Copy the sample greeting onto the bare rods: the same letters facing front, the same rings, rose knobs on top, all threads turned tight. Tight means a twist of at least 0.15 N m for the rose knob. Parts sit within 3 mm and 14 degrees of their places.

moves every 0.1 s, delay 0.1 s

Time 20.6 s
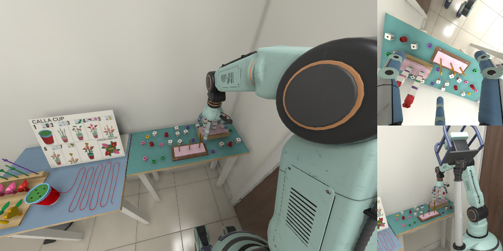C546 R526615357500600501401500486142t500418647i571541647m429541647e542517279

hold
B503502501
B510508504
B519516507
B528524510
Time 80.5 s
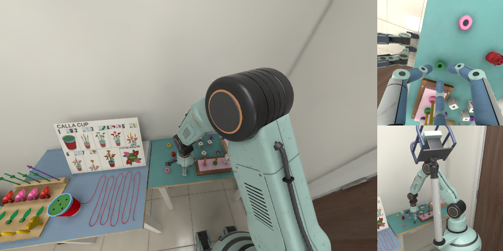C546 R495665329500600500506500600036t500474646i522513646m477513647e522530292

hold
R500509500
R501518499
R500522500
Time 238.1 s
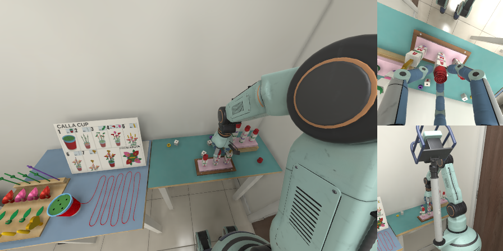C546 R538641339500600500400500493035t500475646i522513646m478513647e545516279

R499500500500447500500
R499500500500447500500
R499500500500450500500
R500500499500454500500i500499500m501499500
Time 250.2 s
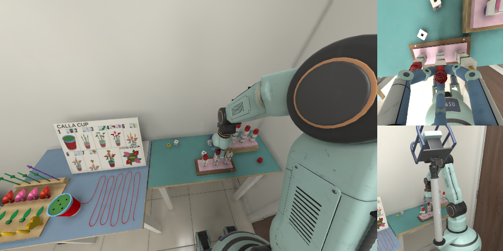C546 R538641338500600501585501447021t500482645i518509646m486510645e545516278

Rt501522487m523479480
hold
hold
R499500500500505500500
R499500500499510499500
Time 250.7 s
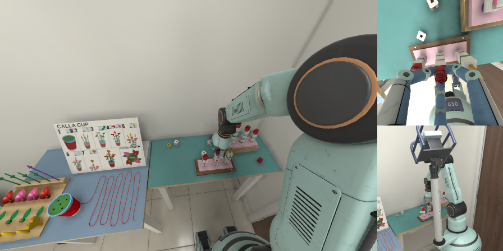C546 R538641338500600501583501445021t500482645i518509646m486510645e545516278

R499500500499512499500
R499500500500511500500t501522487i466487477m523478480
R499500500500507500500
hold
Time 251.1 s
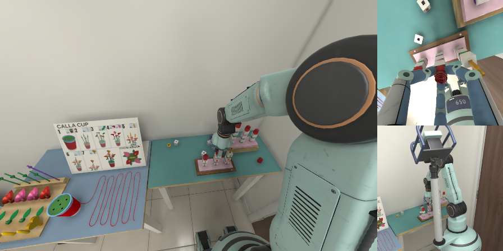C546 R538641338500600500574500433021t500482645i518509646m486510645e545516279

hold
R500500500500494500500
R500499500500488500500t501521489i468488479m521478482
R499499500500489500500t501519490i470489481m519479484
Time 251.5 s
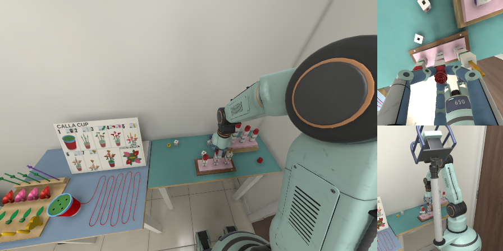C546 R538641338501600500577499436021t500482645i517510646m485509645e545517279

R499499500500492501500t501514493i478491488m515485489
R499499499500495501500t500505498i493496497m506495497
R500500499500497500500t500499500i502499500m501502500
Rt500497500i504500500m499503500
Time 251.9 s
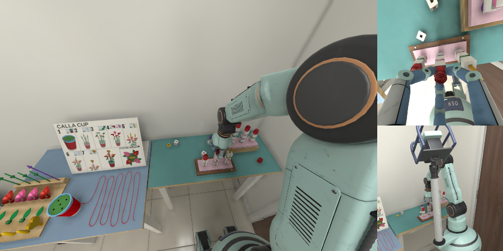C546 R538641338500600500584500445023t500481645i517512646m483508646e545516278

R499499500500498500500t500500499i501499500m501501500
R499496500t500499500i501500500m499501500
R500491500500499500500t500497500i502501500m497501500
R500481501500499500500t500498500
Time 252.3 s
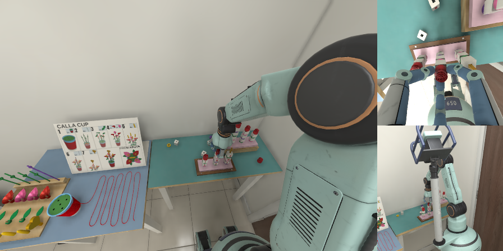C546 R538640338500600500585500447027t500479645i520512647m483511646e545516278

R500473503500496500500t500499500i501500500
R501477509500488500500t500499501i501500500m498501501
R501487516500478500500t500497501i500499500
R501499525500467500500t500501500i494497498m504497499
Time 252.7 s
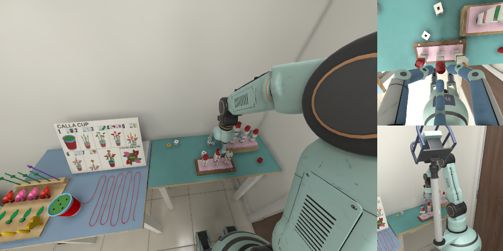C546 R538630341500600501591500459032t500477646i521512646m480512646e546514274

R501508531500461500500t500499501i499500500m499500500
R501513533501458500500t500504499i495497498m505497498
R501517532501457500500t500499501i502501501m498501501
R502519532501458500500
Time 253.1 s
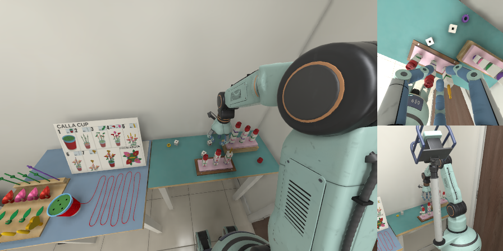C546 R538634354500600501599500516027t500478646i518511645m482510645e545519283

R502521532501458500500m497502501
R501522532502458500500
R501522531502459500500
R501523530501459499500
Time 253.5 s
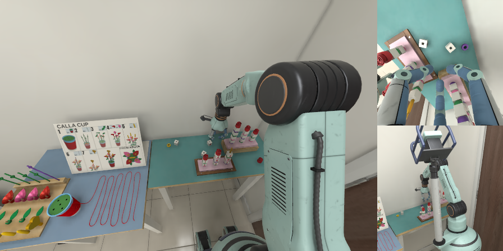C546 R539643368500600502570499571031t500476647i520512646m480512646e544528296

R501525530501459499500
R501526530502460499500
R501526530502461499500
R501526527501463499500
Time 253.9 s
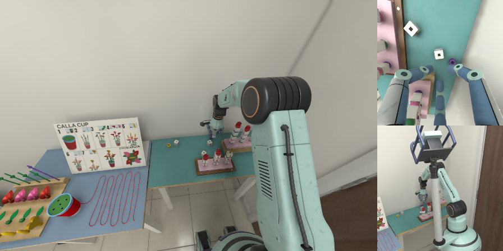C546 R539654382500600503517497599032t500476647i520512647m479512646e544540308

R501526524501467499500
R501522518502477500500
R501516510501486500500
R500508504501493500500
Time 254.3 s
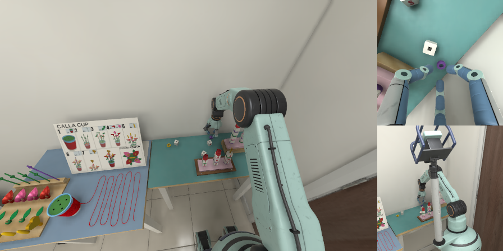C546 R540664391499600504475496597032t500476647i520512647m479512646e544552317

hold
hold
hold
hold
R500505501
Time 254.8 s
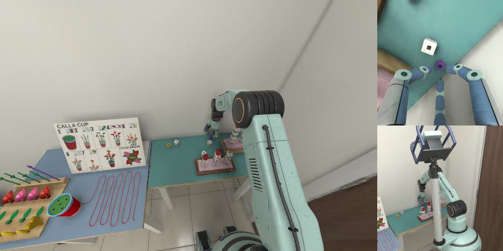C546 R540665392499600505471495596032t500476647i520512647m479512646e544554318

R500511502
R500515502
R500516501
R500516500
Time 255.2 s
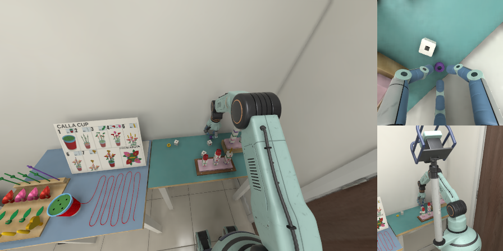C546 R540669392499600505471495596032t500476647i520512647m479512646e544556319

R500513500
R500508500
hold
hold
